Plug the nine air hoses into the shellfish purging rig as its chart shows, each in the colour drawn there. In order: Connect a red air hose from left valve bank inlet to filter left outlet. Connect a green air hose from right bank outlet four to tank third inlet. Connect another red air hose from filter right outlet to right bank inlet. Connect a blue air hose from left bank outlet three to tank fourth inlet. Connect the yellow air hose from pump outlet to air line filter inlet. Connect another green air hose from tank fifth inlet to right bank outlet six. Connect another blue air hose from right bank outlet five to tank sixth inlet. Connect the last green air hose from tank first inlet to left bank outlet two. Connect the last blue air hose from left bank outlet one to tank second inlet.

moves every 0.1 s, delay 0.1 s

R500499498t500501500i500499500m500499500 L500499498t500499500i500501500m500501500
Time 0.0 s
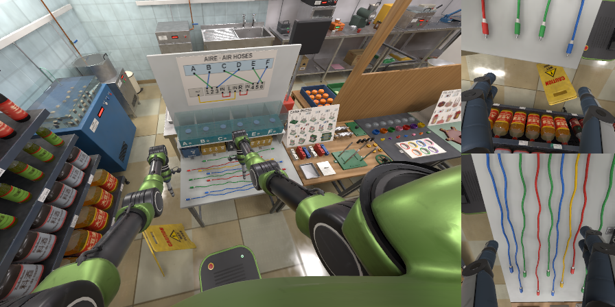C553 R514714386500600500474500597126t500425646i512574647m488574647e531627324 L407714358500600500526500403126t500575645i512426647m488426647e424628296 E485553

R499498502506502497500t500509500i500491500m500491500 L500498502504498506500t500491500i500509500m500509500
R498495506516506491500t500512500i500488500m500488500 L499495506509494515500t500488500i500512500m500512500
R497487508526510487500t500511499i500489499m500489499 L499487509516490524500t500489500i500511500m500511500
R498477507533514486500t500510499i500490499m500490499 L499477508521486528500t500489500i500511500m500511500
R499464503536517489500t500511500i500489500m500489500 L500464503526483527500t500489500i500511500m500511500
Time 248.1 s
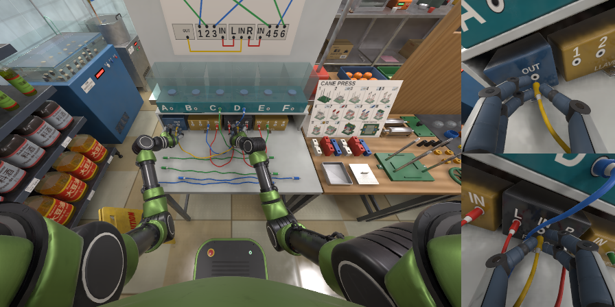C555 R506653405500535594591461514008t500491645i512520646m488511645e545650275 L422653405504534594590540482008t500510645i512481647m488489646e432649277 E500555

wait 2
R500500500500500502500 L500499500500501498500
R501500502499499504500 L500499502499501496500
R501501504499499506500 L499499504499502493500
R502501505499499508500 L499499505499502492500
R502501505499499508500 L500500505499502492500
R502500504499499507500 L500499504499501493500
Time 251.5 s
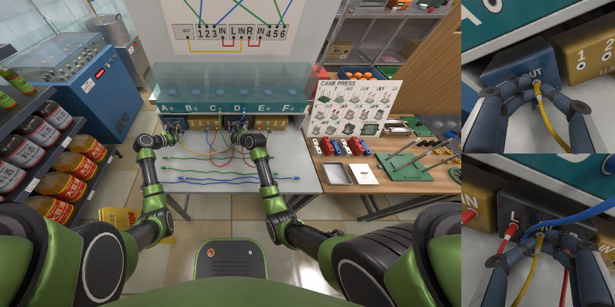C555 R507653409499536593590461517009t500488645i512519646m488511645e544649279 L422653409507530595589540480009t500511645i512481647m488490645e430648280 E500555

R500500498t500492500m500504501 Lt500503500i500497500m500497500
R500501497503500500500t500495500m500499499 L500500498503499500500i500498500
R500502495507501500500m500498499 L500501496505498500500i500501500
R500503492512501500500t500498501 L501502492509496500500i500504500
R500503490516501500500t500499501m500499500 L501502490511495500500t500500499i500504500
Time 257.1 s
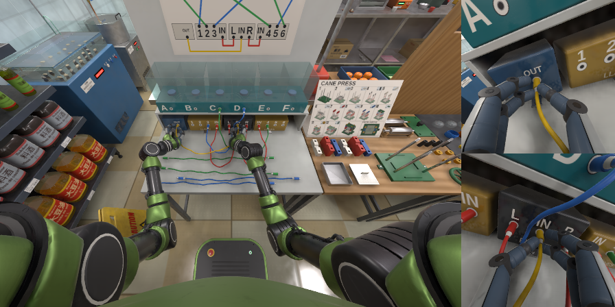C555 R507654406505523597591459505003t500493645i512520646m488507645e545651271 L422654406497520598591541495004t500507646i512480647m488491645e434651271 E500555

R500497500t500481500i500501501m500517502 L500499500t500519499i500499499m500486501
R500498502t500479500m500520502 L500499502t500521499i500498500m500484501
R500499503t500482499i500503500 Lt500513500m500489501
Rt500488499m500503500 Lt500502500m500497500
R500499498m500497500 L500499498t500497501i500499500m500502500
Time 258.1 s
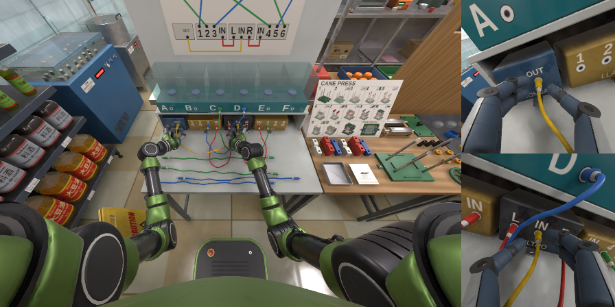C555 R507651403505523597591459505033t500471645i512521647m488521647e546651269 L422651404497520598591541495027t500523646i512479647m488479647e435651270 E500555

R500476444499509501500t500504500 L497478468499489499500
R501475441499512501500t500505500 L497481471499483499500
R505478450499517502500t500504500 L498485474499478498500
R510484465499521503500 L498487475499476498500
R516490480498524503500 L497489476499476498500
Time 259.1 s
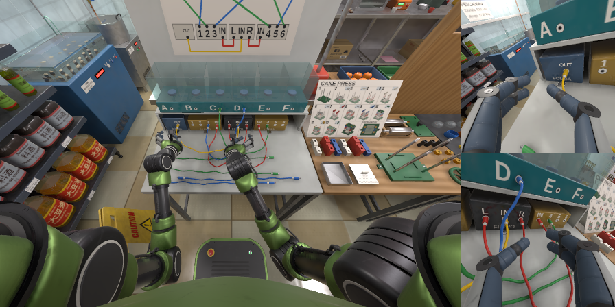C555 R516639376549528583585462463026t500478646i512521647m488521647e546654257 L418640381449525582583538540027t500523646i512479647m488479647e442654250 E500555

R534505490498525503500 L495500480499476498500
R535507490498525502500 L495503481498476498500
R535508490498525502500 L495505483498476498500
R535509491498525503500 L495507485498476498500
R533511491498525503500 L495510486499475498500
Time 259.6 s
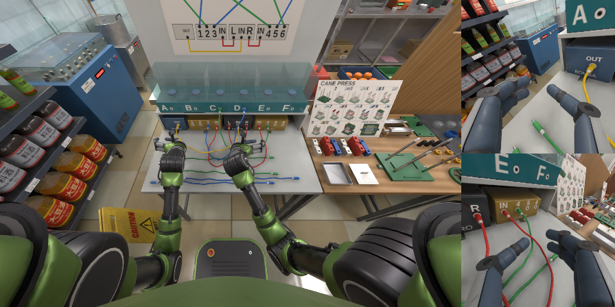C555 R531642371574533559568464436026t500478646i512521647m488521647e544653261 L415641373425529559566537565027t500523646i512479647m488479647e442654250 E500555

R532513492498524503500 L496512488499475498500
R529514493498524503500 L496515489499476498500
R527516494498524503500 L497517492498476498500
R522516495498524502500 L497520494498477498500
R518516496498522502500 L498520496498478498500
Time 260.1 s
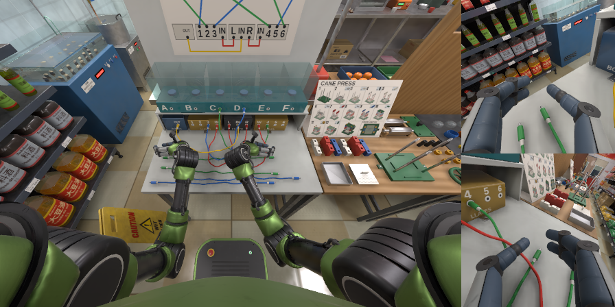C555 R545648368588538529542464417026t500478646i512521647m488521647e542652267 L412646367410532529540537584027t500523646i512479647m488479647e443654257 E500555

R512513498498518502500 L498517498499483498500
R508509499499513502500 L499512498499487499500
R504504499499507501500 L500506498
L500502498500497500500
R501500499500501500500
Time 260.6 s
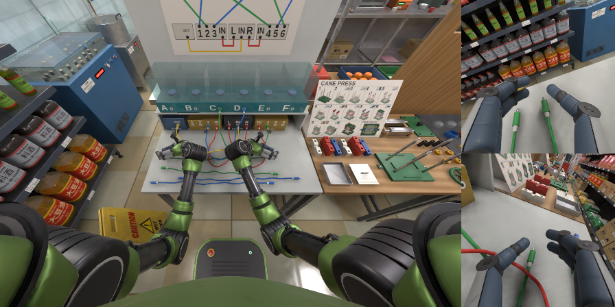C555 R550653366591541505521463410026t500478646i512521647m488521647e540650273 L412653366406534506519538590027t500523646i512479647m488479647e445652265 E500555

hold
hold
hold
hold
R498506499500501500500t500505500i500496500m500495500 L503506500t500496500i500504500m500504500
R496512499500502500500t500508497i500495498m500494498 L506513500500499500500t500496499i500503499m500503499
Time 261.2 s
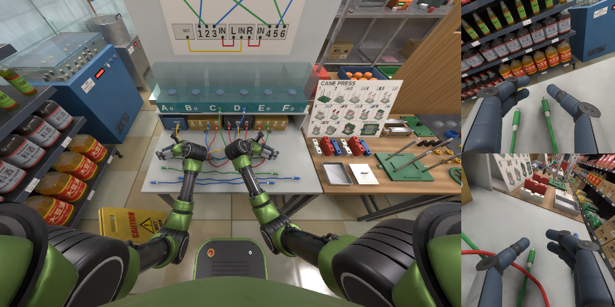C555 R550654366591541504521463409026t500478646i512521647m488521647e540650274 L412653366406534505519538590027t500523646i512479647m488479647e445652265 E500555

R495518500500503500500t500504500i500497500m500496500 L507518500t500487495i500510497m500510497
R496519500t500508497i500495498m500494498 L507519500t500496499i500503499m500503499
R497517500t500515494i500488497m500488496 L505517499t500488496i500510497m500509497
R498515499t500498501i500500501m500501501 L503515499t500501501i500500501m500500501
R499513498t500492503i500504502m500505502 L501513499t500492497i500507498m500507498
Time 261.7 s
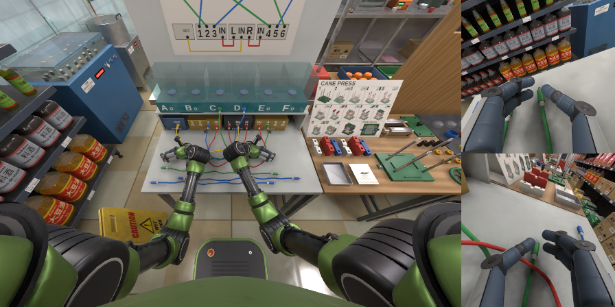C555 R549660366591540502518463409006t500490642i512513645m488512645e539649274 L414660366406534504518538591009t500512643i512487645m488487645e446653265 E500555

R500512498t500488504 L501511499t500508503i500494502m500495502
R501508499t500492503 Lt500508503m500495502
Rt500493502 L500505499t500510504i500494502m500494502
Lt500508503m500497501
R501505500499501500500t500493502 L500503500t500509503m500499500
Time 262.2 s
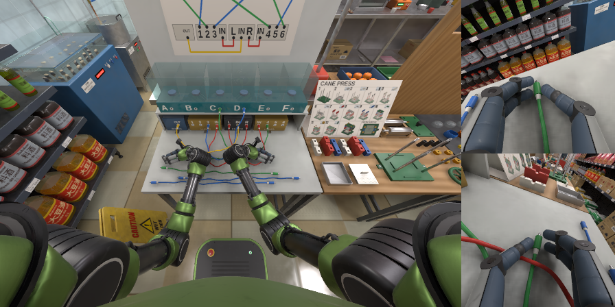C555 R548663367591541502518464408015t500484645i512516646m488516647e539650274 L414664367406534505518538591012t500514644i512484646m488484646e445653265 E500555

Rt500492502
Lt500510503
Lt500502501i500496500m500509500
Rt500491502 Lt500492500m500517494
Lt500482494m500516494
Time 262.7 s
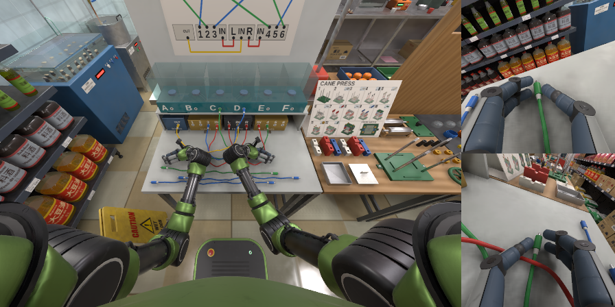C555 R548663367591541502518465408015t500484645i512516646m488516647e539650275 L414664367406534505518538591013t500514644i512483646m488485646e445653265 E500555

Rt500490503 Lm500518491
Lt500487495m500519491
Rt500489503
Lt500489496m500520491
Rt500488503
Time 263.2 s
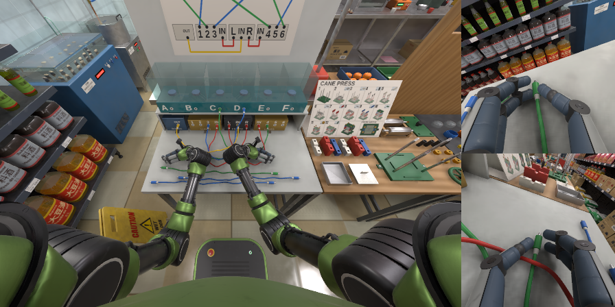C555 R548663367591541502518465408015t500484645i512516646m488516647e539650275 L414664367406534505518538591007t500508644i512480646m488487646e446653265 E500555

hold
hold
Rt500500501i500503500m500483494
Rt500518494
hold
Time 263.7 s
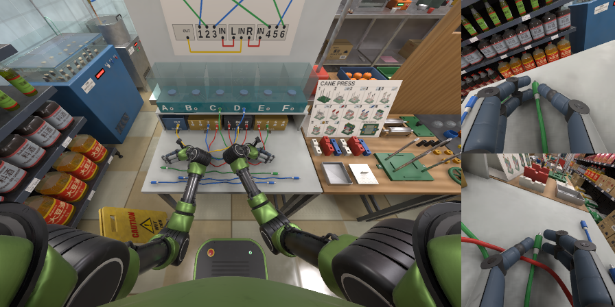C555 R548663367591541502518465408011t500486645i512518646m488510645e539650275 L414664367406534505518538591007t500508645i512480646m488487646e446653265 E500555

Rt500515495m500483492
Rm500481491
Rt500511496
hold
hold
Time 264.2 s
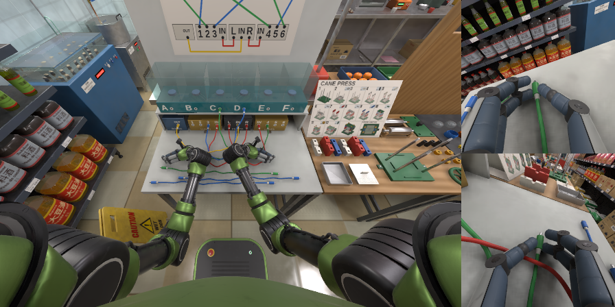C555 R548664367591541501517464408008t500490645i512519646m488512645e539649275 L414664367406534505518538591007t500508645i512480646m488487646e446653265 E500555

hold
R502502497t500490501i500497500m500506502
Rt500489501m500507502
R502500498t500488501i500498500m500508502
Rt500490501m500504501
Rt500491501m500499500
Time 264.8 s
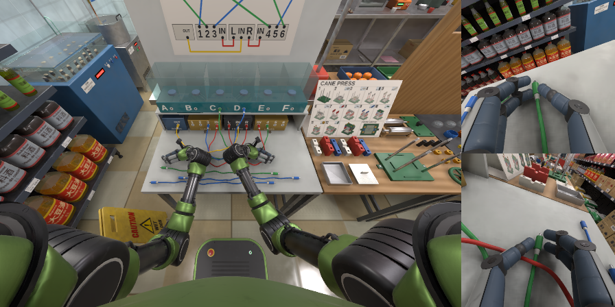C555 R548663367591541501518464408015t500485644i512517646m488517647e539650274 L414664367406534505518538591007t500508645i512480646m488487646e445653265 E500555

Rt500492502m500498500
R500502500
R500503500
R500504500
R500505500t500494502
hold
Rt500493503
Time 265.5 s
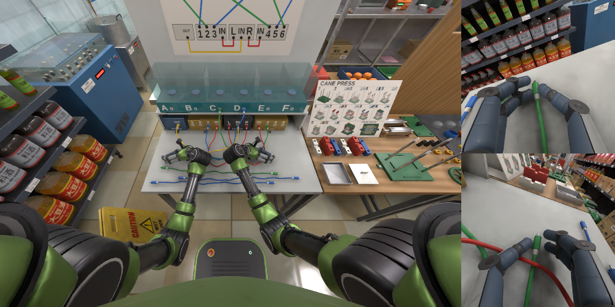C555 R548663367591541502518464408017t500483645i512517646m488516647e539650274 L414664367406534505518538591007t500508645i512480646m488487646e445653265 E500555

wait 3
Rt500499500i500503500m500492500
Rt500511499m500483493
R501505499t500519494m500484493
Rm500485492
Rt500514495m500481491
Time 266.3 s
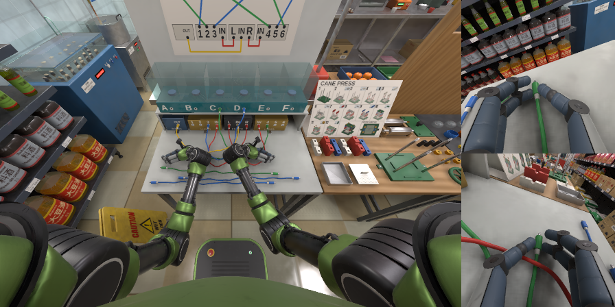C555 R548663367591541502518464408009t500489645i512519646m488511646e539650274 L414664367406534505518538591007t500508645i512480646m488487646e445653265 E500555

Rt500512495
hold
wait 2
R501496496 L499495497
R501489493 L499488495
R501480487 L499479489
